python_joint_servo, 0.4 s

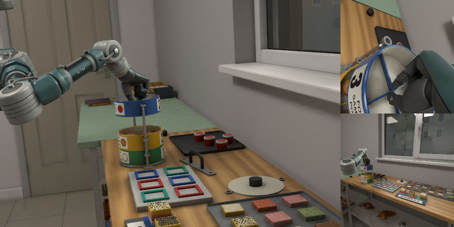R joints 112 126 -92 124 86 -72 -14, 297 -493 1031, 4 -18 -98, 99 14 2, 2, tips 15 33 124, 16 53 125, 6 45 63, -10 43 56, -22 41 51. Torso joints 682. Base. Camera -713 -1540 1272, 73 66 -18, 66 -75 -7
arm.servo_j([1.961, 2.200, -1.600, 2.167, 1.501, -1.254, -0.242])
arm.gripper.move(0.002)
arm.move_thumb(0.015, 0.033, 0.124)
arm.move_index(0.016, 0.053, 0.125)
arm.move_middle(0.006, 0.045, 0.063)
arm.move_ring(-0.010, 0.043, 0.056)
arm.move_little(-0.022, 0.041, 0.051)
torso.move(0.682)
base.move(0.000, 0.000, 0.000)

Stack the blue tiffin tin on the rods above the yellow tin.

arm.servo_j([1.954, 2.211, -1.626, 2.173, 1.488, -1.226, -0.246])
arm.gripper.move(0.000)
arm.move_thumb(0.015, 0.041, 0.122)
arm.move_index(0.018, 0.047, 0.123)
arm.move_middle(0.006, 0.044, 0.063)
arm.move_ring(-0.011, 0.042, 0.056)
arm.move_little(-0.021, 0.041, 0.051)
